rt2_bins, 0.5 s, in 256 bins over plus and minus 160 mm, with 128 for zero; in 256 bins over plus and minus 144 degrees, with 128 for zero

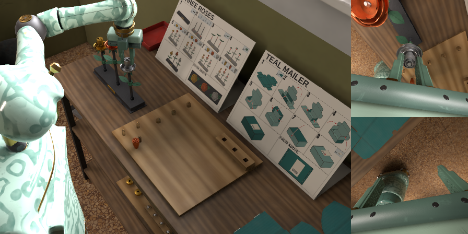R 521 -355 226, 0 0 -100, 0 -100 0, 110. L 330 578 214, -1 1 -100, 95 -31 -2, 23. Base. Camera 312 -566 1127, 11 67 -73, 99 -17 -1

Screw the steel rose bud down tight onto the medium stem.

0 128 128 128 128 128 128 0 128 128 128 127 128 79 254 128 128 128
